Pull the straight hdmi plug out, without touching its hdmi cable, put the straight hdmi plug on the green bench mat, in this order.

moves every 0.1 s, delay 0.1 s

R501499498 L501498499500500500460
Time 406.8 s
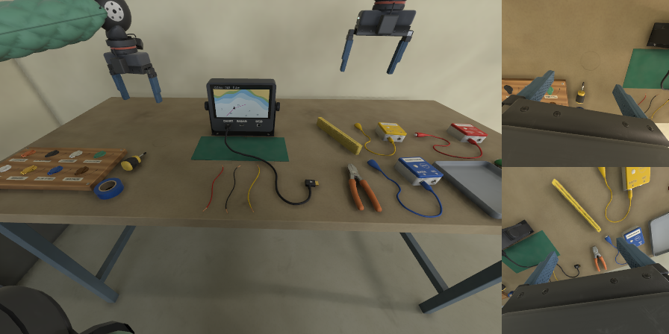C539 R577533393500600500597500477110e654495293 L412555400500600500597500477110e326522309

L509500499502499500460
L523503499505498500460
L538505498508497499460
R501499499 L550507497510496498464e515485517
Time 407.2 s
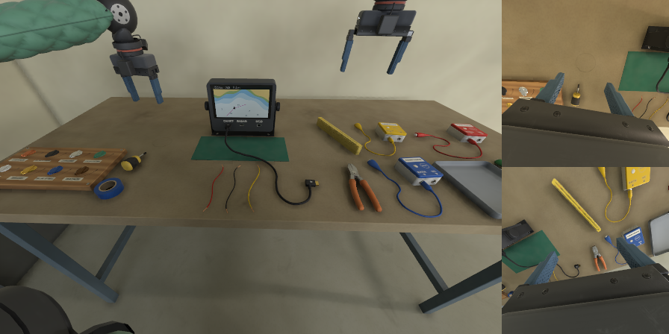C539 R577533393500600500597500477110e654495293 L418556400500600504598501479065e327521310

L557508497512495498500e520481521
L559506497512495498500e523479523
L558507497512495498500e525481525
L557507497512495498500e529479527
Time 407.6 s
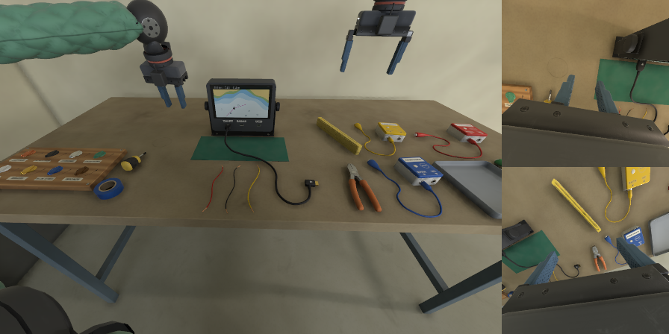C539 R577533393500600500597500477110e654495293 L440560399501598520599502486040e334514317

L557509498513495498500e533479530
L557512500513496498500e537480532
L552515502511496498500e537484532
L544516503510496498500e535489529
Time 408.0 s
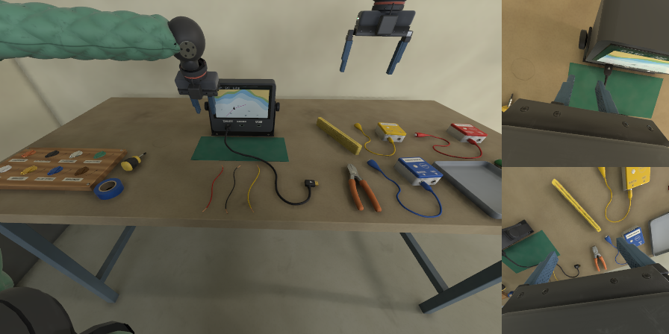C539 R577533393500600500597500477110e653495293 L464565399501593538600501493040e346505327

L532514504508497499500e529493524
L522511503506498499500e522497519
L512507502e514499513
L505502500
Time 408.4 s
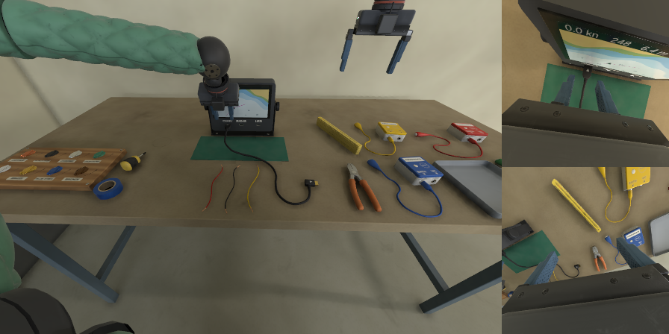C539 R577533393500600500597500477110e653495293 L476571401501589547600500498040e356501336

hold
hold
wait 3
L500497498
hold
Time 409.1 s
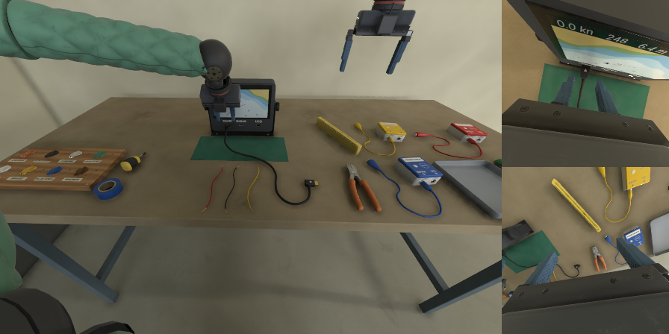C539 R577533393500600500597500477110e653495293 L476572402501588547600500498040e358501337

hold
hold
L501506503
L501514507
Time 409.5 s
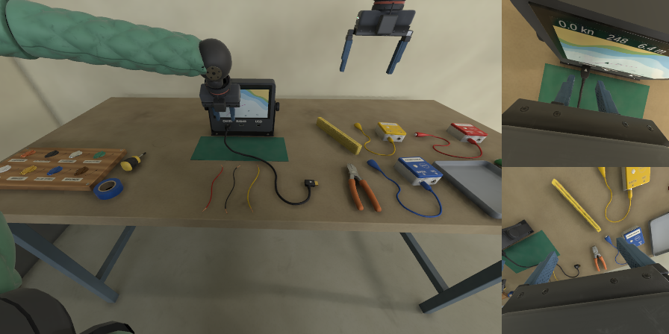C539 R577533393500600500597500477110e653495293 L476571401501588547600500498040e357501337

L500519510
L500518510
L500515508
L501510505e507504508
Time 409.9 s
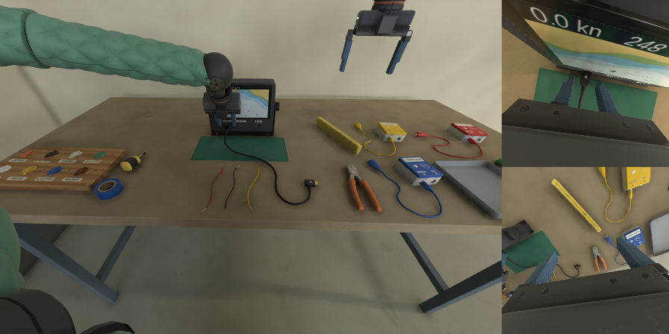C539 R577533393500600500597500477110e653495293 L476580406501589547600500498040e359504340

L501505503
L501503501
L500501500
hold
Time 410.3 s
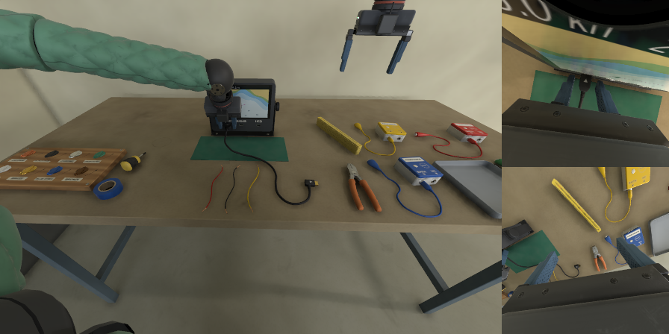C539 R577533393500600500597500477110e653495293 L477582407501588547600500498040e360505341

L500498499501500500469
hold
L501498498500500500500
hold
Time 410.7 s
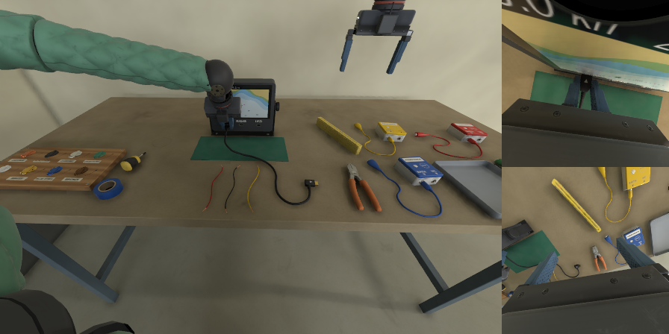C539 R577533393500600500597500477110e653495293 L476582407501588547600500498020e359505341

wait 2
L500499496
L500499494
L500498490
L500498487
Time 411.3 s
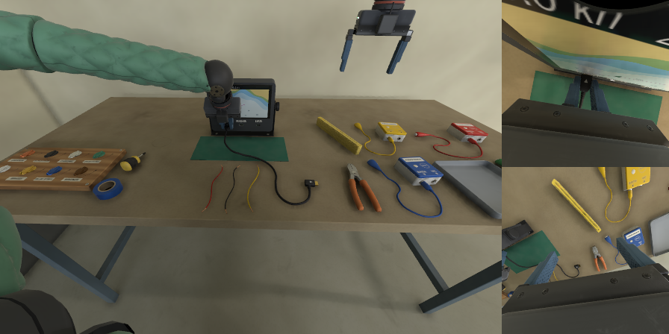C539 R577533393500600500597500477110e653495293 L476582407501588548600500498019e359505340

L500498486
L500498487
L501499490
L501499492
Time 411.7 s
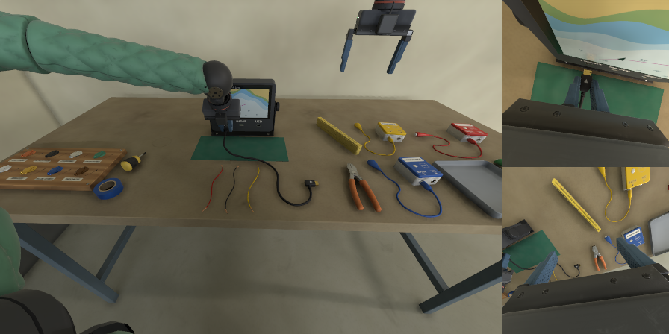C539 R577533393500600500597500477110e653495293 L476582402501588547600500498019e358505340

hold
hold
hold
L496502495e501501501
L492507491
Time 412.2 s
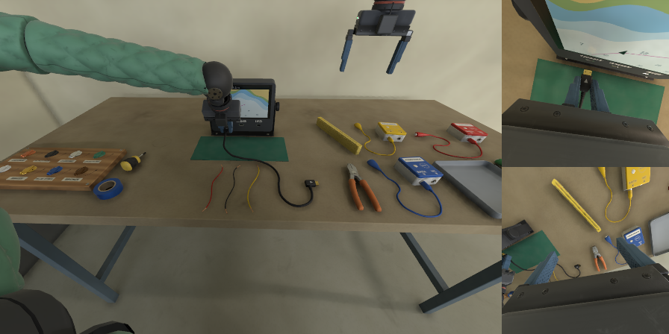C539 R577533393500600500597500477110e653495293 L476582401501588547600500498019e358506339

L489511489
L488513489
L489514491
L493512493
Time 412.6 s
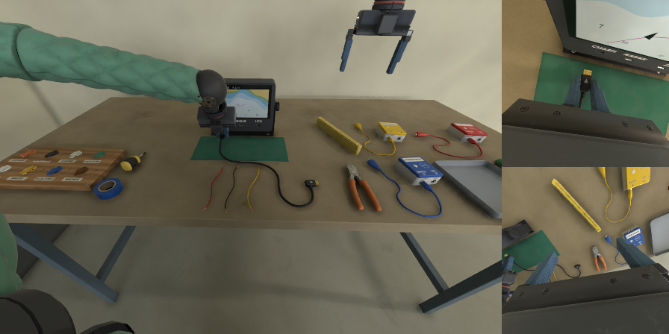C539 R577533393500600500597500477110e653495293 L472587397501588547600500498019e353508337

L496510496
L499506497
hold
hold
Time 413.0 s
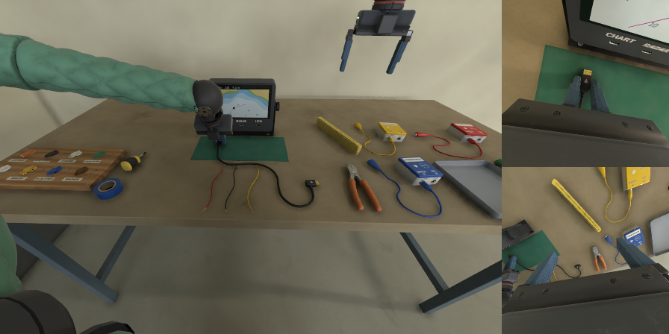C539 R577533393500600500597500477110e653495293 L470592396501588547600500498019e352511337

L501499499500500500529
hold
hold
hold
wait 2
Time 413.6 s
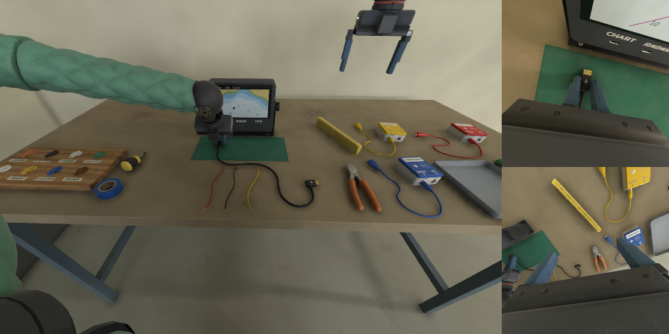C539 R577533393500600500597500477110e653495293 L470592396501588547600500498023e352511337

hold
L500499499
L500497498e505497503
L500489496e503494500
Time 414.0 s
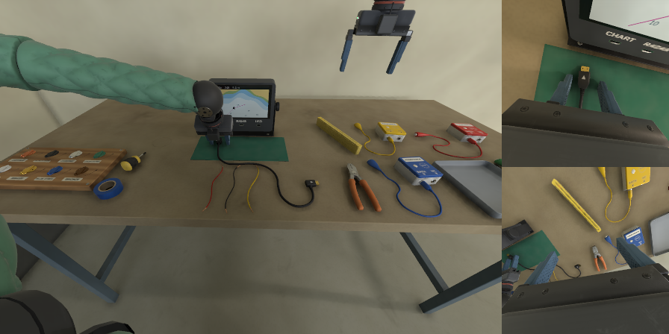C539 R577533393500600500597500477110e653495293 L470592396501588547600500498048e352511337

L500477494e501492497
L500463490e499489493
L500453488e498485490
L501451487e499484490
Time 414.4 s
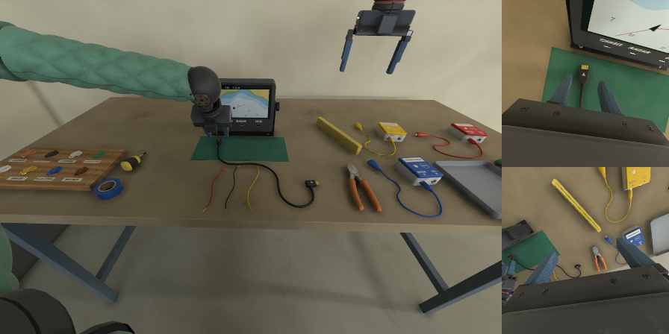C539 R577533393500600500597500477110e653495293 L470581393501588547600500498048e350508334

L501453488e500485491
L500465491e500489494
L500476494
L500488497
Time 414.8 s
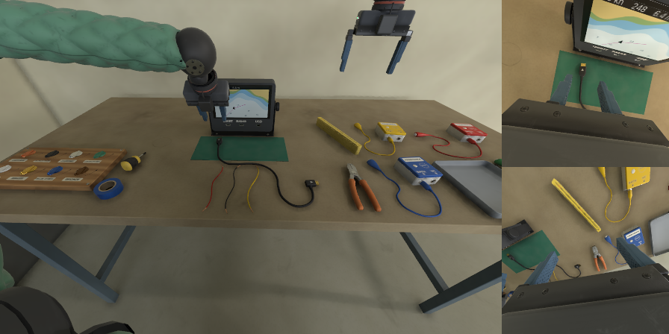C539 R577533393500600500597500477110e653495294 L470564389501588547600500498048e349501329

hold
hold
hold
L501498498
hold
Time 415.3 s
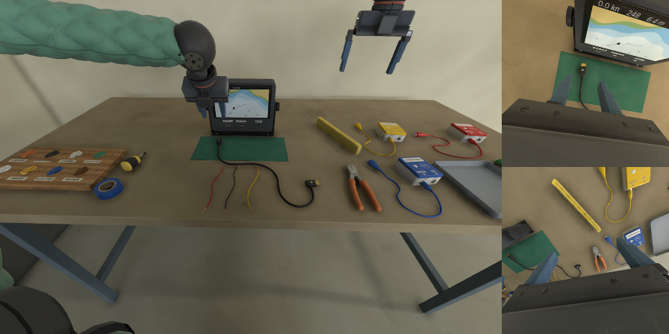C539 R577533393500600500597500477110e653495293 L470563388501588547600500498048e348501328

hold
hold
hold
hold
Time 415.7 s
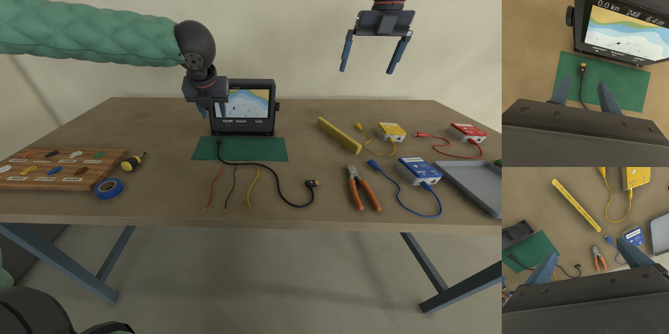C539 R577533393500600500597500477110e653495293 L470563388501588547600500498048e349501328

hold
hold
hold
hold
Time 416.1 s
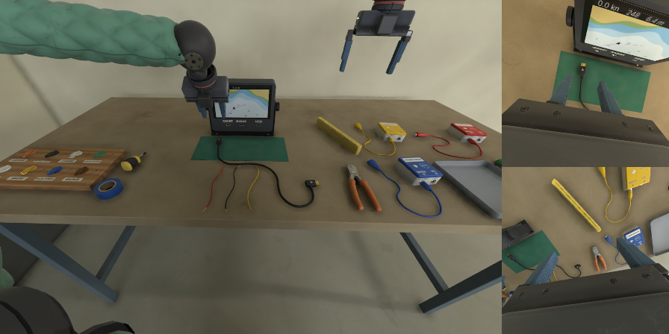C539 R577533393500600500597500477110e653495293 L470563388501588547600500498048e349501328

done
